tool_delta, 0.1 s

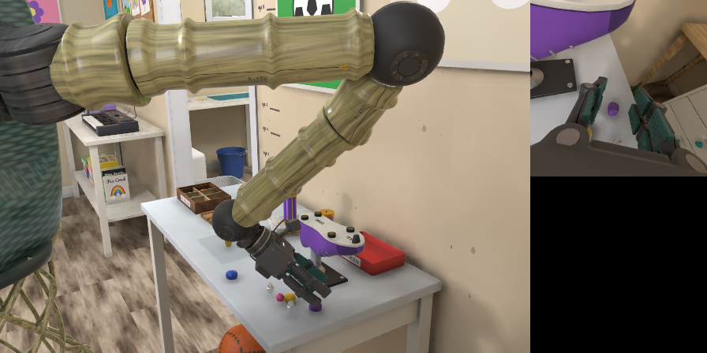R 89 527 904, 73 69 0, 0 0 -100, 48. Base. Camera 1344, -1 29 96, 100 3 0

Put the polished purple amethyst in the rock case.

R491499512500500500500 B500500500
